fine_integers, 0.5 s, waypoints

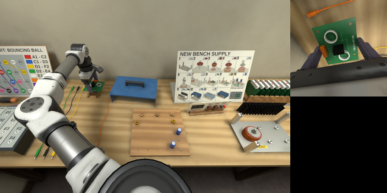R 814 312 82, 0 1 -100, -100 8 0, 89. Base. Head 0 48. Camera 249 0 609, 67 0 -74, 0 -100 0
81398,31233,8197,-21319,22999,39,8894,0,0,0,-9,8391

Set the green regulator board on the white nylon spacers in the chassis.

74532,16294,14737,-21338,23030,33,7889,0,1,-1,-10,8386
